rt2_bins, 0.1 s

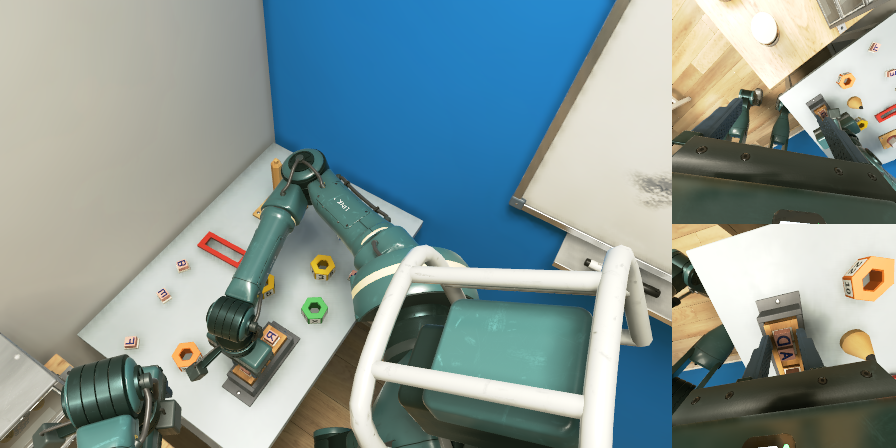R 321 -238 70, -1 1 -100, 78 -63 -1, 35. L 411 -66 304, 0 0 -100, 0 -100 0, 110. Base. Camera 221 101 1018, -9 -56 -82, -99 11 4

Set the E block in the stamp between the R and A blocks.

0 137 119 132 128 128 125 157 128 128 128 128 128 128 0 128 128 128
